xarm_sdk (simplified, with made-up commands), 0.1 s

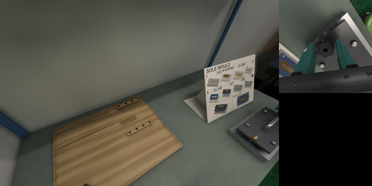R 382 -644 97, 0 0 -100, -79 61 0, 44. Base. Head -35 42. Camera 511 147 539, 61 -42 -67, -57 -82 0
arm.set_servo_cartesian([382.0, -644.2, 96.9, 179.9, -0.1, -127.7])
arm.set_gripper_position(397)
base.move(0.0, 0.0, 0.0)
head.move(-34.9, 42.1)

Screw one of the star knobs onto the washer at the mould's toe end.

arm.set_servo_cartesian([382.1, -644.4, 96.5, 179.9, -0.1, -98.7])
head.move(-34.8, 42.1)
